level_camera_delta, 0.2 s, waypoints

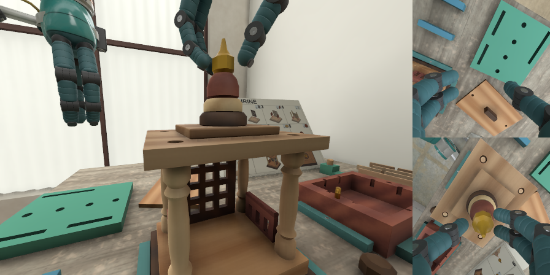R 22 -70 180, -1 100 1, -87 -1 49, 30, tips 0 -24 145, 12 23 146, -12 23 146. L -194 -5 230, 0 100 0, -68 0 73, 55, tips 0 36 145, 12 -35 147, -12 -35 147. Base. Camera 198, 0 14 99, 100 0 0

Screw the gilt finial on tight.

R500501501500448499501t500500499i500500500m500500500 L500500500500500500501t500500500i500499500m500500500
